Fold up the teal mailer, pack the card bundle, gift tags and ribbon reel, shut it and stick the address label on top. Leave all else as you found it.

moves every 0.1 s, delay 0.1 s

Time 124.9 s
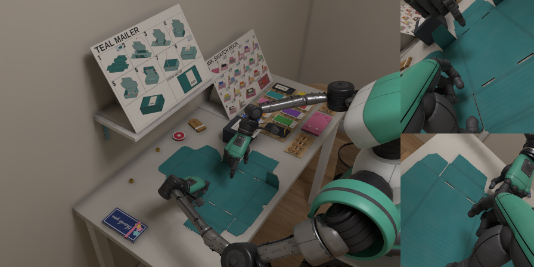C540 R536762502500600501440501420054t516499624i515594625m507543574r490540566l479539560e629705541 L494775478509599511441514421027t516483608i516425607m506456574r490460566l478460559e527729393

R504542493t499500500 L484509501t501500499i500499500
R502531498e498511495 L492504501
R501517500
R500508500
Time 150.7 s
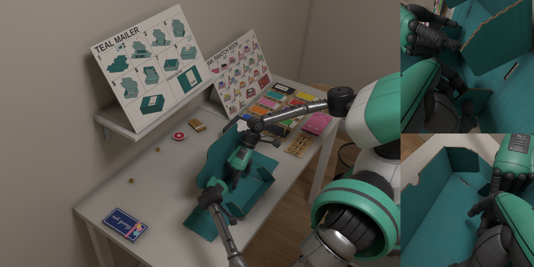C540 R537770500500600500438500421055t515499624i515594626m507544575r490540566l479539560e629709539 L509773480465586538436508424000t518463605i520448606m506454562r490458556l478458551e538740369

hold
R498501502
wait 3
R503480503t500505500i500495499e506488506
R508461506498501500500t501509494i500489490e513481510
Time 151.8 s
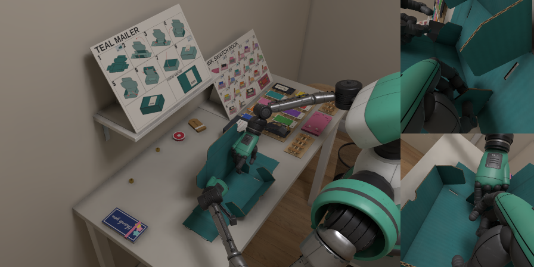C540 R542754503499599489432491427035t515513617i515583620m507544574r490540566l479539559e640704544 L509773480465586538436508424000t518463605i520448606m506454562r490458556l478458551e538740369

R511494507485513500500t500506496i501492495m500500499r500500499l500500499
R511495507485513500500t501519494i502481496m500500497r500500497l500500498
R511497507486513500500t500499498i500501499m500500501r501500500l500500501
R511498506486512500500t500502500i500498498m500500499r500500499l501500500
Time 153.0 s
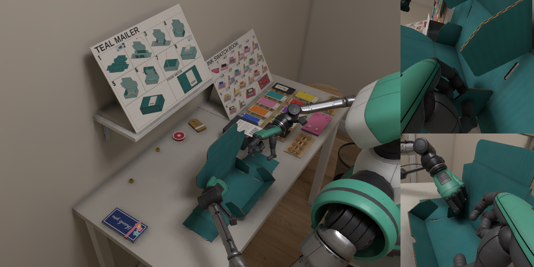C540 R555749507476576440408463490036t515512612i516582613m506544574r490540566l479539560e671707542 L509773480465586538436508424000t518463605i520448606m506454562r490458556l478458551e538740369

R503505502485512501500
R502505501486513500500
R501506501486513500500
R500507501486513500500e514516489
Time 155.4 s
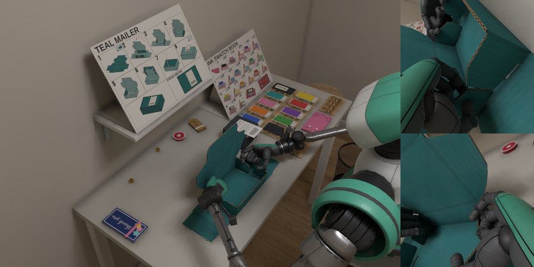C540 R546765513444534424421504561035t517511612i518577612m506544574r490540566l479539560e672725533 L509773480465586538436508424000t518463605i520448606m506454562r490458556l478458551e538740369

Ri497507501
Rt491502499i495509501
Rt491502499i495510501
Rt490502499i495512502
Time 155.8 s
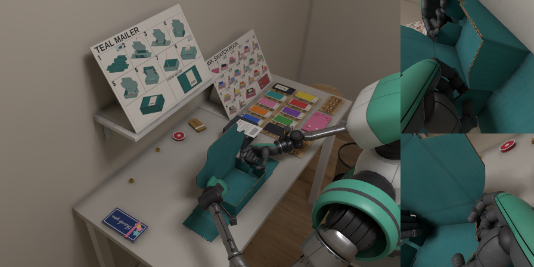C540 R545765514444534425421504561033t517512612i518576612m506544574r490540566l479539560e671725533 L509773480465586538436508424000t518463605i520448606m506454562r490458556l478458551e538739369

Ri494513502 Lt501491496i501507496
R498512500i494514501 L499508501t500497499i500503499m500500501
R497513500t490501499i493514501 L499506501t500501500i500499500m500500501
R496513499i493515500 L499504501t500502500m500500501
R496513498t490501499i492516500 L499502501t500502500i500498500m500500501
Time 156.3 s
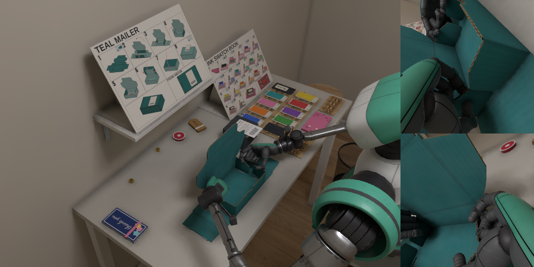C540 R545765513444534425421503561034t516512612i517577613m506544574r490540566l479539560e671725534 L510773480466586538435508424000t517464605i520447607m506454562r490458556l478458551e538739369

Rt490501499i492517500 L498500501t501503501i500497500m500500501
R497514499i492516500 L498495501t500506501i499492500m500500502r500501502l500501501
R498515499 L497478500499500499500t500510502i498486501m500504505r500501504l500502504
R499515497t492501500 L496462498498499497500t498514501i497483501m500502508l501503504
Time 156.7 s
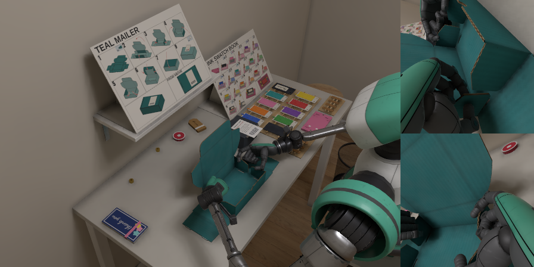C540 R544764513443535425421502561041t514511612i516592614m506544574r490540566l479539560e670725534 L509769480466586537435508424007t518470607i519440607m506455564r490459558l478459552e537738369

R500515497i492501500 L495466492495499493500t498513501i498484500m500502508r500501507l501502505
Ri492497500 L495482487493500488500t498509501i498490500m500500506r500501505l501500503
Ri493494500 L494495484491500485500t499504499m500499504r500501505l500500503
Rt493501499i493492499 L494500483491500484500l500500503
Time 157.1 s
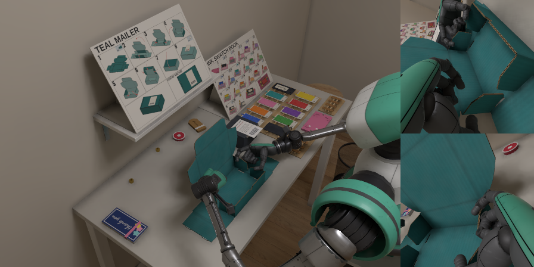C540 R543764513443535425421502561042t513511613i515592614m506544574r490540566l479539560e670725534 L508760474478593529437510423027t515483608i516424607m506457573r490460564l479460557e532734369

Ri494491499 L495503483490500484500t501500499r500500502l500500502
Rt494501499i494492499 L495504483490501484500m500500501
Ri494494499 L493506481491501485500l501500501
L490510478491500486500
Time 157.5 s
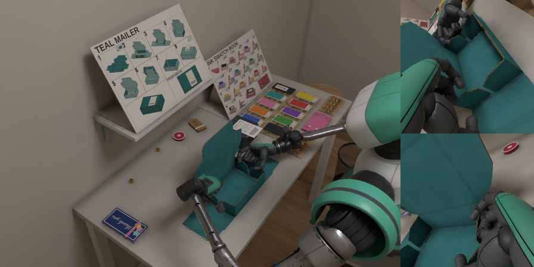C540 R544764513443535425421502561035t514512612i515580613m506544574r490540566l479539560e670725534 L507761466500599517439513422027t516483607i516424607m506456574r490460566l479461559e530732371

Rt495500499 L483519473494500491500
Ri494502499 L477527470497500496500
Ri494504499 L477530472
Rt494500500i494505500 L482528479
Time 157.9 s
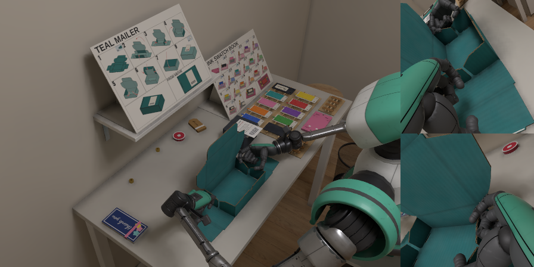C540 R544764513443535425421502561034t515512612i515578613m506544574r490540566l479539560e670725534 L500770453508599511440514421027t516483607i516424607m506456574r490460566l479461560e531731368

Ri494506500 L490523489
Rt493500500i494506500 L495518496
Ri494507500 L498511501
Ri494507500 L498505502
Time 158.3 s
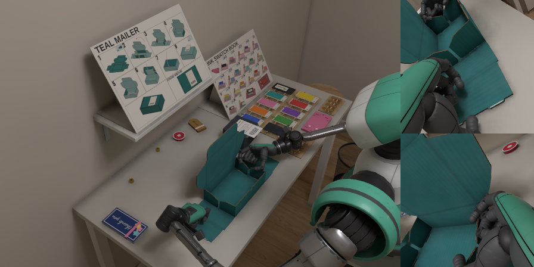C540 R544764513444535425421502561035t515511612i515579613m506544574r490540566l479539560e670725534 L498777450508599511440514421027t516483607i516424607m506456574r490460566l479461560e532732367

Ri494508500
R500514499i494508500
Ri494509500
hold
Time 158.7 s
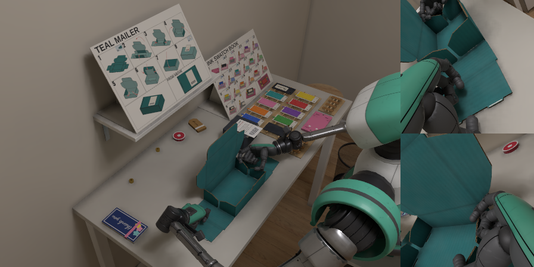C540 R544764512444535425421503561036t515511612i515580613m506544574r490540566l479539560e670725534 L498777450508599511440514421027t516483607i516424607m506456574r490460566l479461560e532732367

Ri493509500
Ri493510501 L498506502
L498510503500501499500
Rt492501499 L499513504
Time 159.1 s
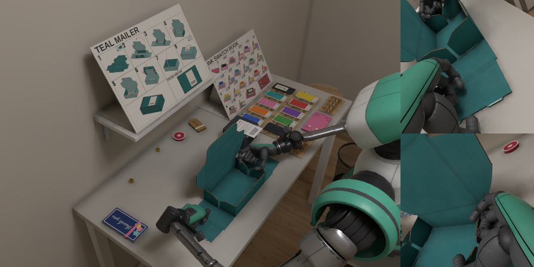C540 R544764512444535425421502561038t515511612i515584614m506544574r490540566l479539560e670725534 L498779450508599511440514421027t516483607i516424607m506456574r490460566l479461560e532733368

Ri494506499 L499512504
Ri494504499 L500509505
Ri494502499 L503509507
Rt493502500i495500499 L505508510t499500500
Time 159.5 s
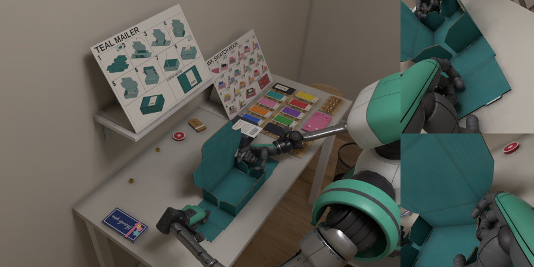C540 R544764512444535425421502561040t515511612i514588614m506544574r490540566l479539560e670725534 L498780451507599511440513421027t517483607i516424607m506456574r490460566l479461560e532733369

Ri495499499 L505507510t499500500
Ri495499499 L504501508
Ri495499499 L503494506e497497499
Ri495499499 L503487507t499498499
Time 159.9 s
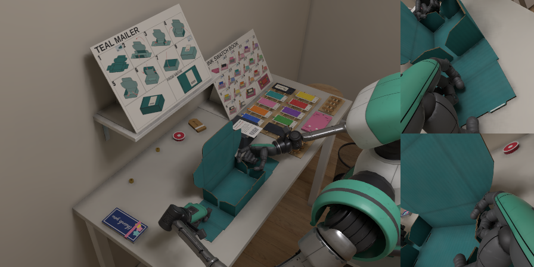C540 R543764512444535425421502561038t515512613i515584613m506544574r490540566l479539560e670725534 L499780453508599510440513421030t516485608i516424607m506456574r490460566l479461560e531733369

Ri495499499 L504483509
Rt494501499i495499500 L506483511t498496498
L508484513t498495497
L510486515t498494497
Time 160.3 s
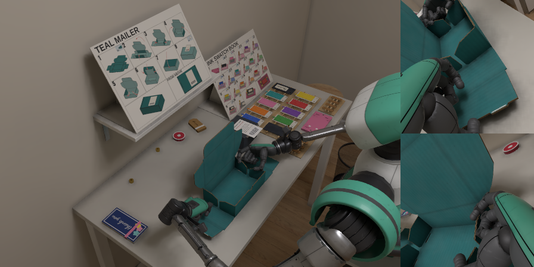C540 R543764512444535425421502561036t515512612i515581613m506544574r490540566l479539560e670725534 L500772454508599511440513421031t517486608i516424607m506456574r490460566l479461560e530731369

Ri494501500 L511489517t498493497
Rt493500500i494502500 L513492519t498493497
L512496519
L503503506
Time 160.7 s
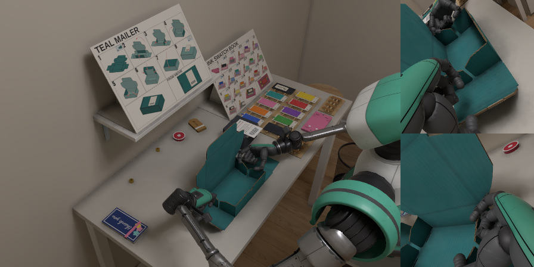C540 R544764512444535425421502561036t515512612i515580613m506544574r490540566l479539560e670725534 L505766460508599511440513421024t516479605i516424607m506456574r490460566l479461560e529731371

Rt493500500i495503500 L490508491
Ri495504500 L483514482t499501500
L483519482t500502501
Ri495505500 L487523486t501504501
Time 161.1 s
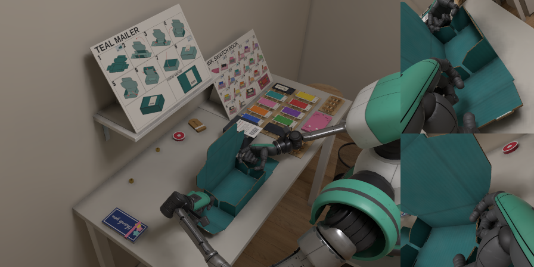C540 R544764513444535425421502561036t515511612i515580613m506544574r490540566l479539560e670725534 L500771454509599511440514422023t515479605i516424607m506456574r490460566l479461560e530731369

Ri495506500 L491525492t501504501
Ri494506500 L499523503t501503501
L507517513
Ri494506499 L511503518
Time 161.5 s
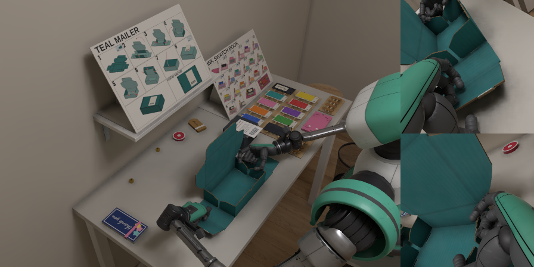C540 R544764513444535425421502561037t515511612i515581614m506544574r490540566l479539560e670725534 L500779454509599511440514422027t516482606i516424607m506456574r490460566l479461560e532733370

Rt492501499 L512488519
L512475519
L513468520
L514465523
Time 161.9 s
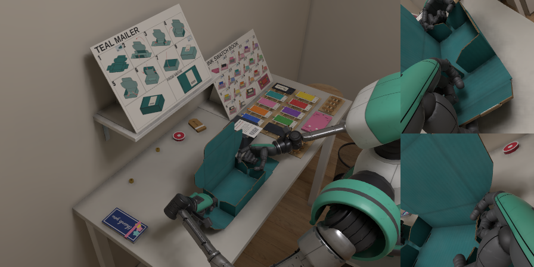C540 R543764512444535425421502561038t515511612i515584613m506544574r490540566l479539560e670725534 L505770461508599511440514421028t516483607i516424607m506456574r490460566l479461560e531733372

L516467526
Ri495502500 L519473529
L522479532500500499500t500499500
Ri495501500 L522485533504500496500
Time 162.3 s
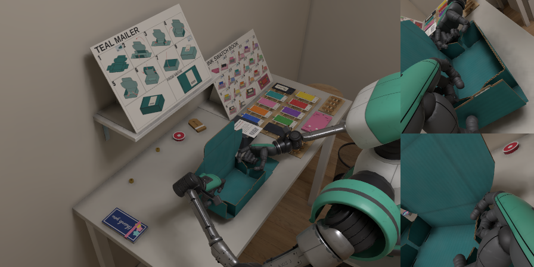C540 R543764513444535425421502561038t515511612i515584613m506544574r490540566l479539560e670725534 L514758472509599511440514421028t516483607i516424607m506456574r490460566l479461560e529732378

L521491531508500493500
L519498528512500491500
L517503526514500490500
L515514523513500490500e513515506
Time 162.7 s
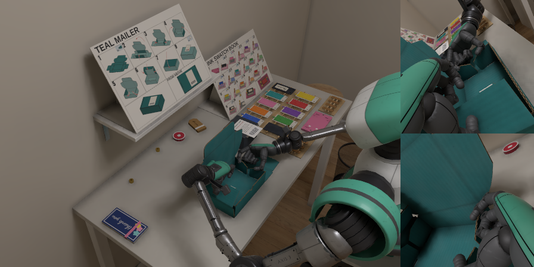C540 R543764513444535425421502561037t515511612i515583614m506544574r490540566l479539560e670725534 L523756484520595526442533425027t516482607i516424607m506456574r490460566l479461560e532737384

Ri495501500 L513523521510500492500
L508521514506500495500
Ri494501499 L502510506502500498500
L494491495
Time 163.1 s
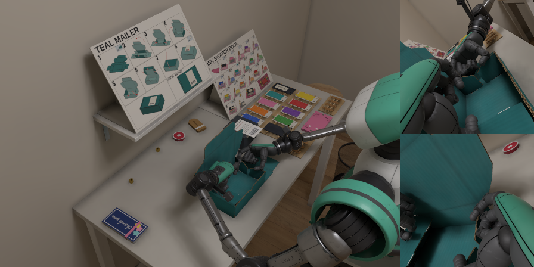C540 R544764513444535425421502561037t515511612i515582614m506544574r490540566l479539560e670725534 L527761490527590535445544429027t516482607i516424607m506456574r490460566l479461560e536740386

L487473487
L481467479t500501499
Rt493502500 L478470475
Ri494503500 L474479470
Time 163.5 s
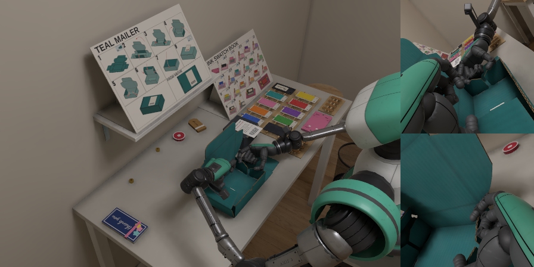C540 R543764513444535425421502561036t515511612i515581613m506544574r490540566l479539560e670725534 L521749481527590535445544429027t516482606i516424607m506456574r490460566l479461560e532737381

L472487468
Rt493501499 L473495469t500501500
Ri494504500 L477500474
L483503481
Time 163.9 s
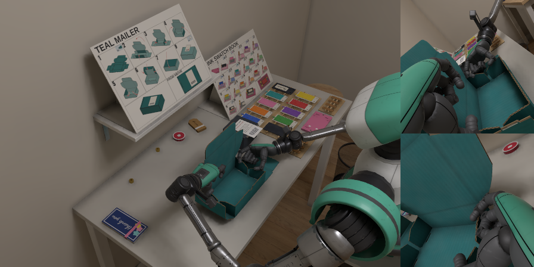C540 R544764513444535425421502561036t515512612i515581613m506544574r490540566l479539560e670725534 L511745468527590535445544429027t516482606i516424607m506456574r490460566l479461560e531733374

L488503488
L492502494
hold
hold
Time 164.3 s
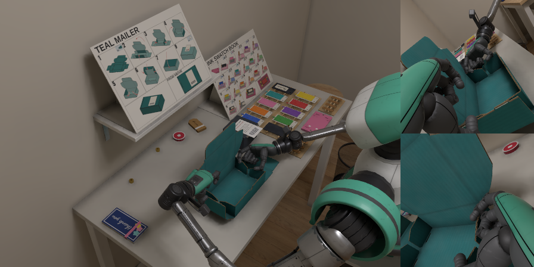C540 R544764513444535425421502561036t515512612i515582614m506544574r490540566l479539560e670725534 L508745464527590535445544429027t516483606i516424607m506456574r490460566l479461560e530733372

hold
Rt493500499
Ri494504499
L499501503
Rt493500500
hold
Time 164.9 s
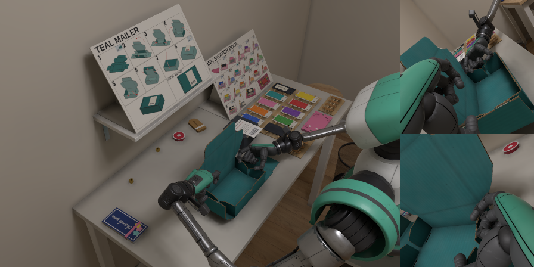C540 R543764513444535425421502561036t515512611i515582613m506544574r490540566l479539560e670725534 L508745465527590535445544429027t516483606i516424607m506456574r490460566l479461560e530733372

Rt493500500
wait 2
Lt501501503i500497505m500500503
Lt502508512i501488514m499498520
Ri494503500 Lt500518517i501478517m499477542
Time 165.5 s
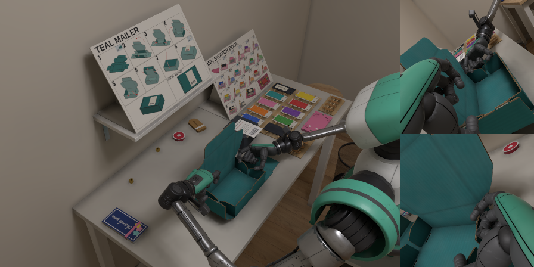C540 R543764513444535425421502561037t515512612i515582613m506544574r490540566l479539560e670725534 L508745465527590535445544429031t517485610i516419614m506457580r490460566l479461560e530733372

Lt496526513i506476511m500453545
Lt500521506m501441531
Lt500511500i504496500m501462510
Lt500505499i503498500m501478501
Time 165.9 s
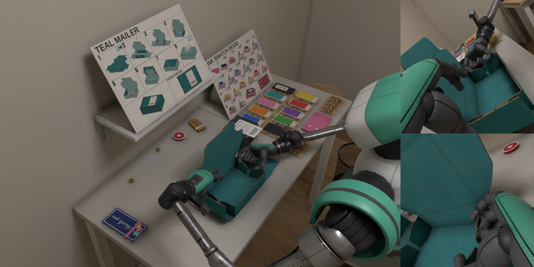C540 R543764513444535425421502561037t515512612i515582614m506544574r490540566l479539560e670725534 L508745465527590535445544429096t517510624i522396625m506402626r490460566l479461560e530733372

hold
Ri494502499 Lt499499500i502500500m500499500
L496503498501498499500t499489501i501509501m500510500
L493504492503496498500t500487501i500511500m500512500
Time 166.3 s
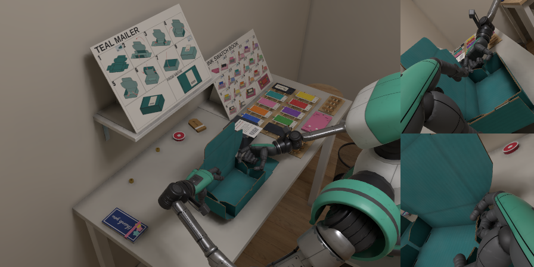C540 R543764513444535425421502561037t515512612i515582613m506544574r490540566l479539560e670725534 L508746464527590535446544429095t515509624i524398626m506398625r490460566l479461560e531733372

Rt492500499 L491505488504495497500t500486501i500510500m500512500
Ri494503500 L490505487504494497500t500487500i500509499m500512500
L490506487504494497500t500487500i500512500m500512500
L491506487504494497500t500487500i500512500m500512500
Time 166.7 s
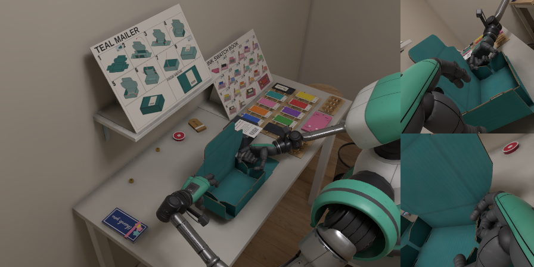C540 R543764513444535425421502561037t515511611i515582613m506544574r490540566l479539560e670725534 L504747458527586544455552427059t515490624i524415625m506416625r490460566l479461560e534735366

L491506488504494497500t500495500i500512500m500507500
Rt492500499 L491506489504494497500t500495500i500502500m500502500r500500499
L492508490504494498500t500501500i500501500m500502500r499500500
L493509491504494498500t500497500i500502500m500503500
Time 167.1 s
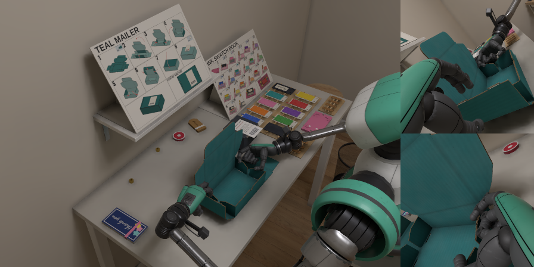C540 R543764513444535425421502561037t515511611i515582613m506544574r490540566l479539560e670725534 L502749454526582551462557427048t515484624i524421625m506421625r490460566l479461560e538737361

L494510493504494498500t500496499i500505499m500504499e510503489
Rt493500500 L495512494504494497500t501486498i500509499m500507498r500500497l500500498
L495513496504494497500t500498500i500501500m500501500r501500500l500501500
L496514498504494498500t500502501l500500501
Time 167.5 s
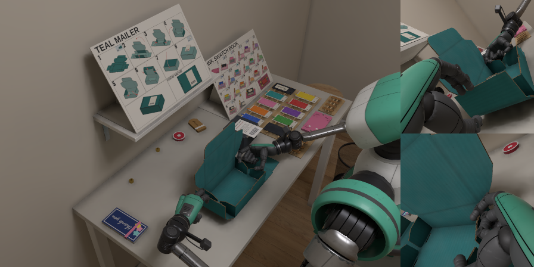C540 R543764513444535425421502561038t515511611i515582613m506544574r490540566l479539560e670725534 L500753451524578558470563428033t516476623i524428625m506427624r490460565l479461559e543739357

Rt492500499 L496515499505494498500t499506501l500500501
L498516499505494498500
Rt492499499 L498517499505494498500i500499500
L498516500504494498500
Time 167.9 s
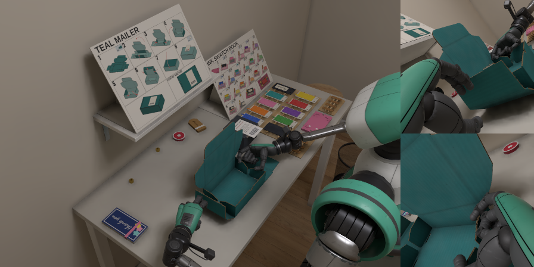C540 R543764513444535425421502561038t515510611i515582613m506544574r490540566l479539560e670725534 L499759450520572566479569431042t515482624i524425625m506425625r491460566l479461560e548743356

L503514507503496498500
L511511518
L517509526500500500500
L519508528
